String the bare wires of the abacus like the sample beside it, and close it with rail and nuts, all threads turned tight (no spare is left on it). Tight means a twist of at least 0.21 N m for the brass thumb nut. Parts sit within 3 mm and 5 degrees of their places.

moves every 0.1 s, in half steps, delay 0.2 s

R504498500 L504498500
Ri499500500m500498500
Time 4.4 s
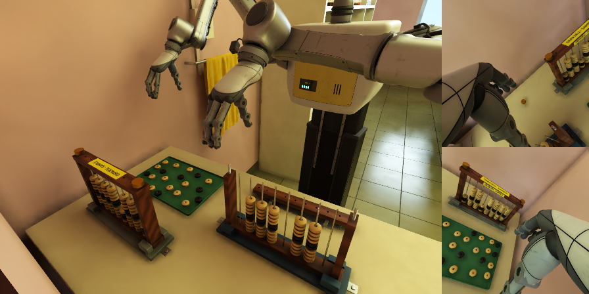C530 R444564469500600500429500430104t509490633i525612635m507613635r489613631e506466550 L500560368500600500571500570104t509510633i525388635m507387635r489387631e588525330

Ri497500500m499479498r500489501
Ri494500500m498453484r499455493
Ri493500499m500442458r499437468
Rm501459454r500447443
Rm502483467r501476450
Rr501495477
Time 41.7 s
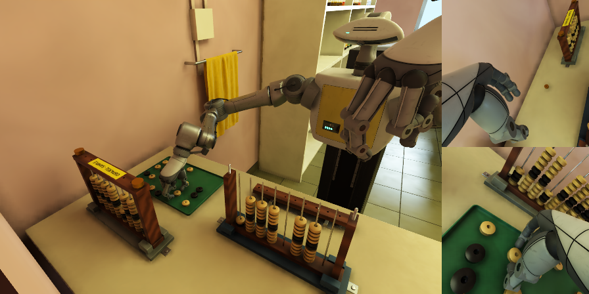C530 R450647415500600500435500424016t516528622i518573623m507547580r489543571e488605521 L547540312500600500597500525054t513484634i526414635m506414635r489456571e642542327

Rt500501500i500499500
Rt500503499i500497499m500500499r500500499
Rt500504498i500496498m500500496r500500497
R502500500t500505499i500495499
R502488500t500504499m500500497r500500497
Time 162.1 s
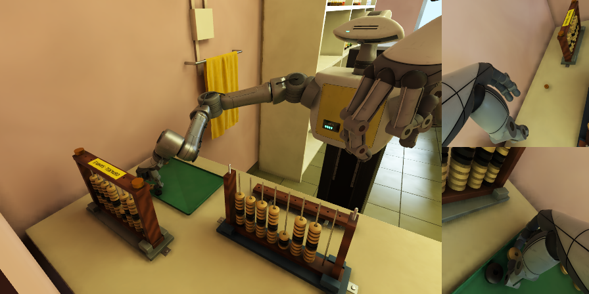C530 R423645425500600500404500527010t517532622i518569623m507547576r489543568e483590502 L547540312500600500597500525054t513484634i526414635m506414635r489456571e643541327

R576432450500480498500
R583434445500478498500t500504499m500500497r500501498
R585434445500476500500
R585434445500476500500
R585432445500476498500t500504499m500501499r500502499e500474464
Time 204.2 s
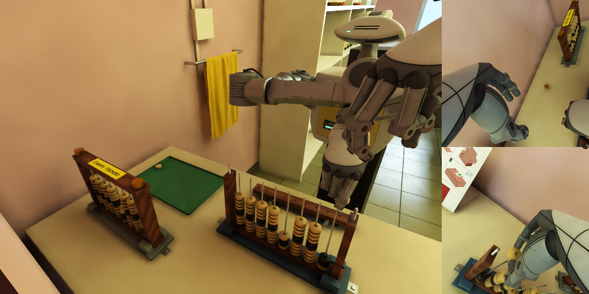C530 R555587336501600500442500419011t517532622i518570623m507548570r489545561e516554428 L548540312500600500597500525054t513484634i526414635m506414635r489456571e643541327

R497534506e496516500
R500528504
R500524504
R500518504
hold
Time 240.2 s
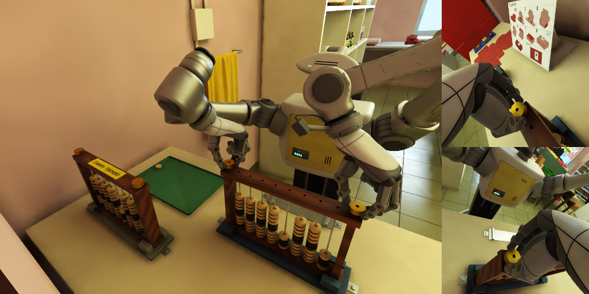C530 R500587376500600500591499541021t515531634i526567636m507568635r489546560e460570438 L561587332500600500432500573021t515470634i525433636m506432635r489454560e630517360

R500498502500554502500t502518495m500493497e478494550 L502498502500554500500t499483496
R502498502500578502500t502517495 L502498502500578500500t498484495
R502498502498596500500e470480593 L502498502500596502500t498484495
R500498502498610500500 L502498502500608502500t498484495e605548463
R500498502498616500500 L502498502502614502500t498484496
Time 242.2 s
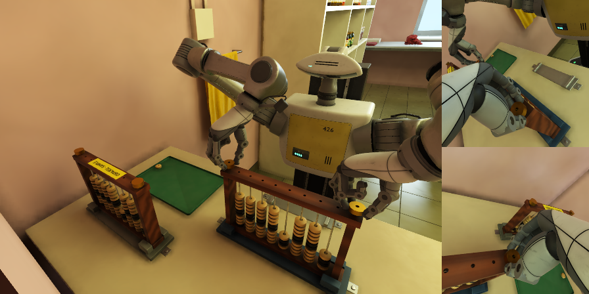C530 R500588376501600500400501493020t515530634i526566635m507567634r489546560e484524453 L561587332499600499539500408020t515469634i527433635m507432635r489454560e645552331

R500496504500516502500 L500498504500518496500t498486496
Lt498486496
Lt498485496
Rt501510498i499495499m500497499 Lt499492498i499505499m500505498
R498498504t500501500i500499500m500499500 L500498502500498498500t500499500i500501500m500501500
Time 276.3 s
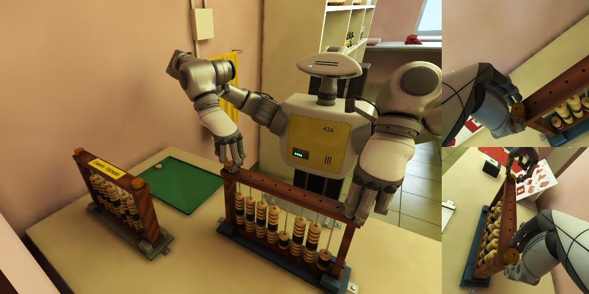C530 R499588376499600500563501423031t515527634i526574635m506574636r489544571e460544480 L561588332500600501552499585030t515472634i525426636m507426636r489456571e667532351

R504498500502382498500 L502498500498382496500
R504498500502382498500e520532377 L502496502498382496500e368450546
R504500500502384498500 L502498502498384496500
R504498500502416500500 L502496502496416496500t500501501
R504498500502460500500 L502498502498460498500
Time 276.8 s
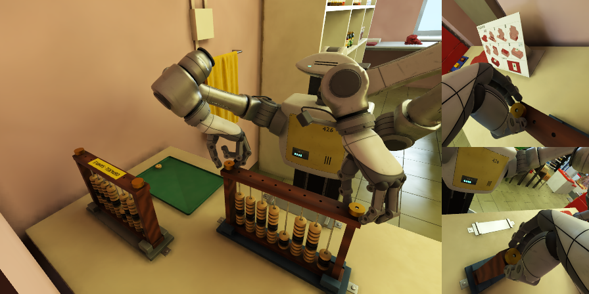C530 R499588376500600499599500515031t515527634i526574635m506574636r489544571e459554454 L560588331499600501454498589030t515472634i525426636m507426636r489456571e639516361

R506498503
R506498505502498500500
hold
Rt500501500m500499500 L502498502500500498500t501497500i500502500m500501500
R502500500t501504500i500497500m500495500 L502500502t501493500i500505500m500505500
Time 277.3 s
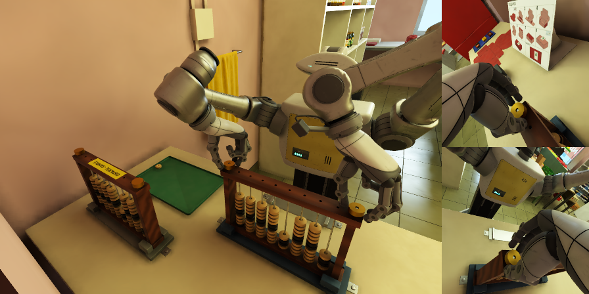C530 R499588376501600500591500541031t515527634i526574635m506574636r489544571e462557444 L560588332499600500432500573031t515473635i525426636m507426636r489456571e628514365

R502500500500502502500t501505500i500496500m500495500 L502500502500502500500t501493500i500506500m500506500
R502500502500504502500t501505500m500498500 L502502500t501496500i500506500m500506500
R502500502500504500500t501504500i500496500m500500499 L502500500500504500500t500499499i500506499m500501499
R502500500500506500500t500499500i500496500e502496502 L502500500500508500500t501491498i500503499m500503499r500500499
R502500500500510500500 L502500500500510500500t502484495i499504498m500506497r500500497
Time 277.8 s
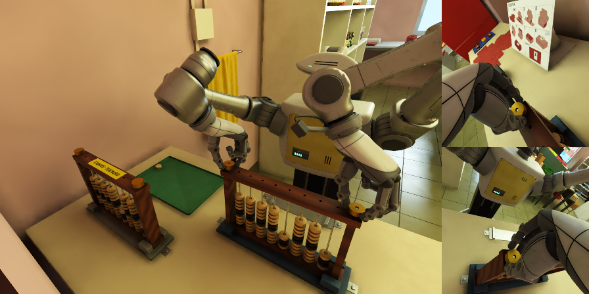C530 R499588376500600500592500540024t515531634i526570635m506571636r489544571e462557444 L560588332500600500432500574022t515470635i526432636m507430636r489456571e628514365

R502498502500522500500t500504499i499499500m500497499 L502500502500520500500t502481495i499505498m499507497
R502498500500534500500t501510498i499498499m500495499r500500498 L502500500500534500500t502483495r500500497
R502498500500556500500t501510498r500500497e485490549 L502498500500556500500t502482495i499507498m500508497r500500497e552510482
R502498500500576500500t501510497i499495498m500494498r500500497 L504498500500578502500t502481494i499508498m500509497r500500497
R502498500498596500500t501511497i499494498m500494498r500500497e482476591 L504498500500596502500t502481494i499507498r500500497
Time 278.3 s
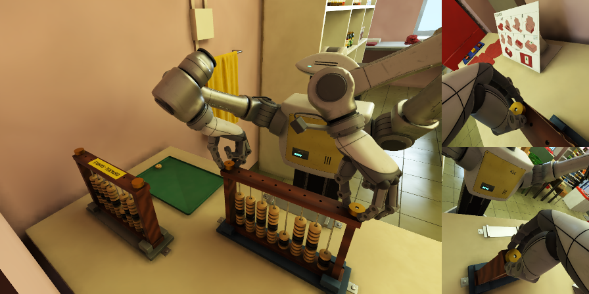C530 R499588376500600501598500522022t516532634i526569635m506571635r489544570e461556448 L560588332501600500448500586020t516468634i526433635m506431635r489456568e632515363

R502498498498608500500t501512496i499493498m500493497r500500497 L504500498500608502500t502481494r500499497
R502498498498614500500t501514496m500492497r500500497e501460605 L504498498500614502500t502481494r500499497e613562458
R500498498498616500500t501515496i498492498m500491497r500500497 L504498498500616502500t502481495r500499497
R500498498498614502500t501515496r500501497 L504500498502616502500t502481495
R500498498498612502500t501515495i498491497r500501497e532446560 L502500496502614502500t502481494r500499498e575566474
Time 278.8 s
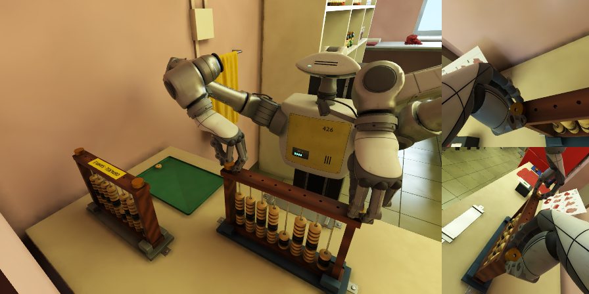C530 R500588376500600501578501437020t516533634i526569635m507571635r489544565e458548470 L560588332501600500534500594019t516468634i526433635m506431635r489455563e656524354

R500498498498610502500t501515495 L502500496502612502500t501481494
R498498498498610502500t501516495i498492498m500493497r500501498 L502498496500610502500t501481494r500499499
R498498498498610502500t501516495e544444487 L501498494500610502500t501481494
R498498498498612502500t501516495r499501499 L501498494502610502500t501481494
R496498498500612502500t501516495r499501499e564436445 L501498494502612502500t501481494
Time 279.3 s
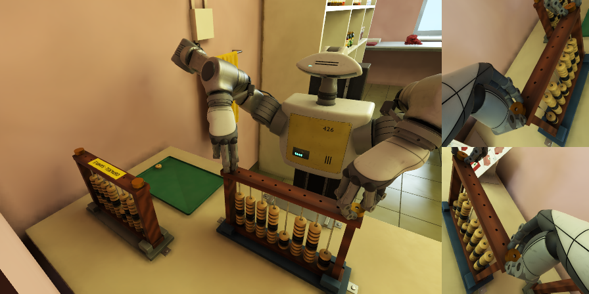C530 R500588376501600501491501400020t516533634i526568635m507570635r489545561e466535483 L561588332501600499597499523019t516467635i526433635m507430635r489454560e672539348

R496498498500614502500t501516495 L498498496502616500500t501482494i498508497e433532452
R496498500500616502500t501517495i499493498 L498498496502616500500t501482494i498509497m500510496
R496498502502618502500t501518495i499494498e594442410 L496498498502616500500t501483495e399526453
R496496502502618500500t501518495 L496498498502618500500t501483495
R498496502502616502500t501518495 L496498500500618498500t501483495e383522469
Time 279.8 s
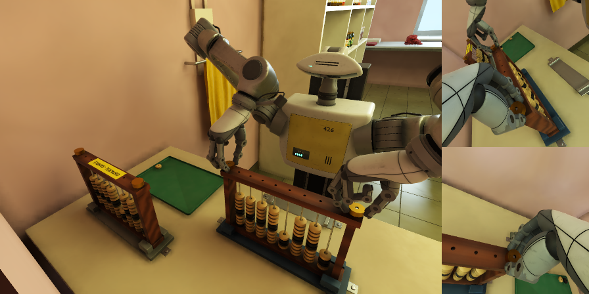C530 R500588375501600499411500454020t515532634i526567635m507569634r488546560e483520470 L561588332500600499572499431019t516466634i526432635m507429636r489454560e661547337

R498498502502596502500t501519494 L496498500500596498500t501483495
R500496502502552502500t501519494m500495498 L496498502500554498500t501484495
R500496504502518500500t501519494 L498498502t501484495
Rt501518495 Lt501484495
Rt501518495 Lt501484495
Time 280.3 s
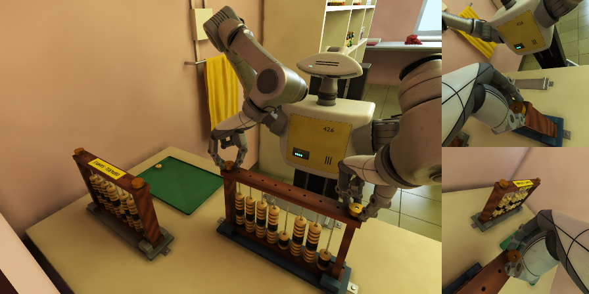C530 R500588375500600499404500526020t515532634i526566635m507570635r488546560e501513452 L561588331500600500506500400019t516466634i526432635m507429636r489454560e639552330

Rt500510498i499497499m500497499 Lt500491498i499506499m500506498
R500498502500498500500t500501500i500499500m500499500 L498498502500498500500t500499500i500501500m500501500
R500496504500494500500t500499500i500501500m500501500 L498496502500496500500t500501500i500499500m500499500
R500496504502490498500 L498496502500492500500
R500496502502484498500i500501500m500501500 L500496502500482500500t500500499i500499500m500499500e511492505
R502498502500472500500t500500499i500502500m500502500e486502519 L500496504500470500500t500501500
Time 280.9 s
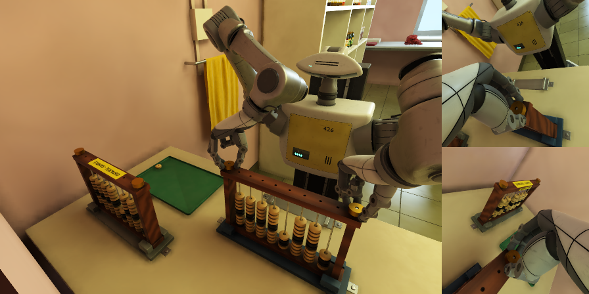C530 R500588375499600499403500524024t515529635i526568635m507570635r488546560e501513452 L561588331500600500507500400023t516468635i527430636m507428636r489454560e639552330

R502498504500452500500t500498499i500504500m500504500 L500496504498452500500t499504500i499496500m500496500
R501498506500428500500i500503500m500503500 L500496504498430500500t499505500i499496499m500496499r500502505
R499500506500414498500i500503500m500501500r500499502 L500498504500414502500i499496499m500498499r500503507e580486521
R500498504498412498500r500499506 L502498504500408502500i500499500m500502500r500502508
R500498504498414498500i499502500r500499507e429538565 L502496504500406502500i500501500m500502500r500501506
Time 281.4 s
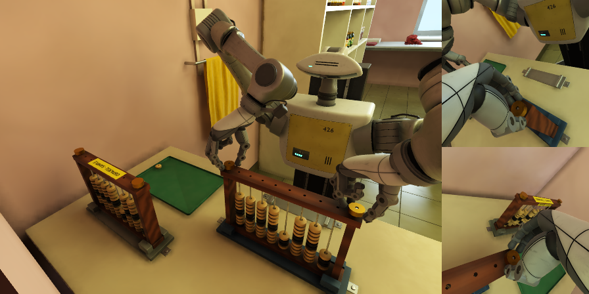C530 R500588375500600501401500483030t515527634i526571635m507574635r488546560e495514459 L561588331501600500548499412031t515472634i526426635m507424636r489455563e648550333

R500500504498414500500r501499506 L502498504500406502500
R500500504498412500500r501499505 L500498504500406502500r500500502e562474539
R500500504500414498500 L500498504498408502500
R498498504500414498500m500501500r500499503 L500496504498408502500
R498500502498414498500e456550537 L502498504498408502500e522470537
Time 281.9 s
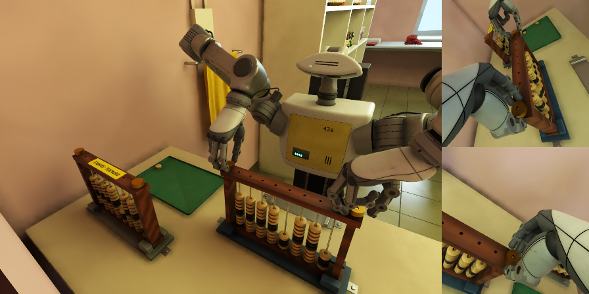C530 R500588376499600500442500419031t515527634i525573635m507574635r489544569e477524476 L561588331501600501597499476031t515473634i526426635m507425635r489457571e667545341

R498498502498428498500 L500498504500424502500
R500498502498460498500 L500498504498458502500
hold
hold
L502498502500500500500
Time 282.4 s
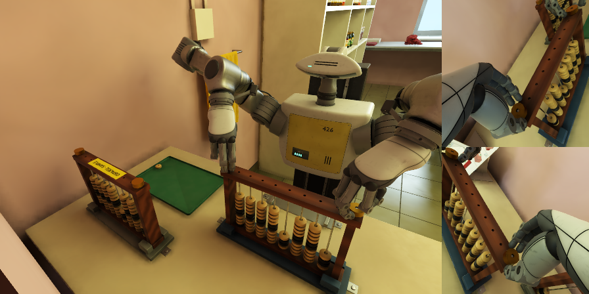C530 R499588376500600500493500400031t515527634i525573635m507574635r489543571e467534484 L560588332500600500594500534031t515473634i526426635m507425635r489457571e673538349

hold
hold
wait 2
R502498504 L502498502
L502498504
hold
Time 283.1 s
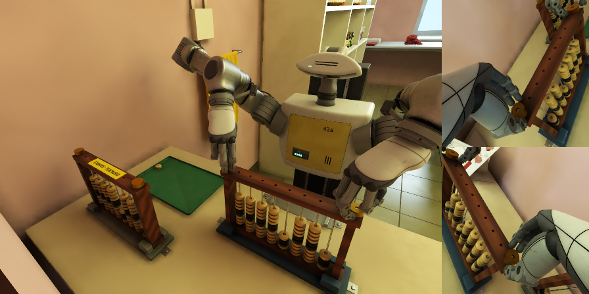C530 R500588376500600500493500400031t515527634i525573635m507574635r489543571e467534484 L560588332500600500594500534031t515473634i526426635m507425635r489457571e673538349

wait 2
Rt500502500i500498500m500498500 Lt500497500i500502500m500503500
R500500502500502500500t501504500i500497500m500496500 L500502502500502500500t501495500i500504500m500505500
R500500502500504500500i500497501 L500502502500504500500i500504500m500505500
R502500500500506500500i500496500m500496500 L502500500500506500500t500499500i500504500m500505500
R502500502500508500500t500502500i500501500m500496500 L502498500500508500500t500501500i500504500m500501500
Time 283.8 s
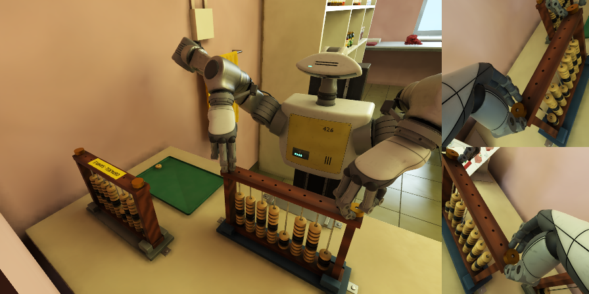C530 R500588376500600500492500400028t515528634i525572635m507573635r489543571e467534484 L560588332500600500594500534027t515471634i526428635m507428635r489457571e673538349

R500500502500512500500t500498501m500496501 L500498500500512500500i500505500
R500498502500524500500t500505499i500495499m500498499 L502498502500524500500t501485496i499505498m499507497r500500499
R502498502500540500500t501517495i499488497m499493496r500500497 L502498502500540500500t503473491i498510496m499512495r500500497
R504498502500562500500t501518494e531464471 L502498500500562500500t503475492
R504498500500580500500t501519494i498489497m500493497r500500497 L500498500500580500500t503473490i498511496m500513494r500500497
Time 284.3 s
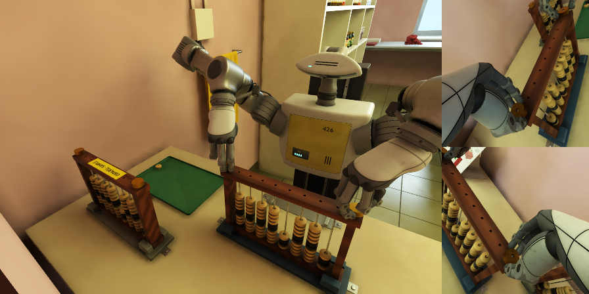C530 R499588376500600500482500402024t515530634i526571635m507568636r489543571e468533483 L560588332500600500597500523022t515470634i526433635m507431635r489457571e673539348

R502498498500588502500t502522493i498488497m500491497r500500497 L500498500500590500500t503470489i498513496m500515494r500500497e454522463
R502498498502586502500t502526491i497486496m500490496r500500497e565448437 L500498500502592500500t503467486i498515495m500516493r500500497
R502498498502584502500t503530488i497485495m499489495r500500497 L500498500502592500500t504464484i498517494m499518492r500500497
R502498498500584502500t503534485i497484493m499487494r500501497 L498498500502594500500t504464484r500499497
R502498498500584502500t504536484i497483493r500501497e572462429 L498498500500594500500t504465484i497516494m500519491r500499497e411518464
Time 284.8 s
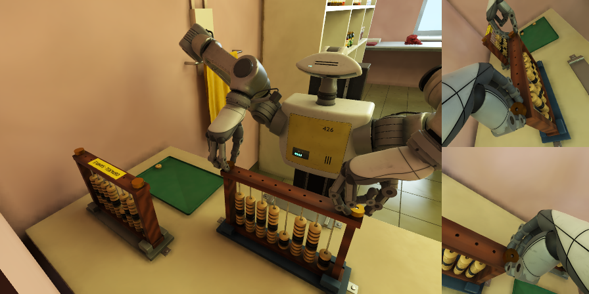C530 R499588376501600500426500433019t516532634i526568635m507566634r489543566e479522474 L561588332501600499591499458019t516467634i525433635m506432635r489457566e666545341

R500498496500578500500t504536484r500501497 L496498500500588500500t503465484
R500498496500552500500t504536484r500501497 L496498500500558500500t503465484r500499498
Rt504535485 Lt503465485
R498498502500506500500t503534485m500485493r500501499 Lt503466485i498518493r500499499
Rt503534485r500502499 Lt503466485r500498499
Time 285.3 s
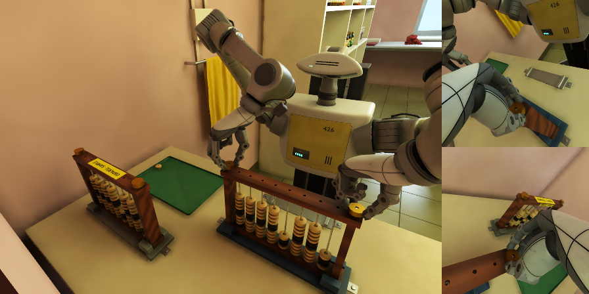C530 R500588376500600500400500491018t516533633i527566635m506567634r489545562e494514460 L561588332499600500541501409019t516466633i525432635m506431635r489455562e649550333

Rt502526490i497488496m500488495r500501500 Lt502473490i498514495m499515494r500499499
R498498502500500500500t501509498i499496499m500496499 L496498504498502498500t500491497i499505498m500505498r500501500
R498498502500498500500t500499500i500501500m500501500r500499501 L498498504498500498500t500501500i499500500m500499500
R498498502500494500500r500499500 L498496504500496498500i499500500
R498496502500488498500i500501500m500501500 L500496504500488500500i499499500m500499500
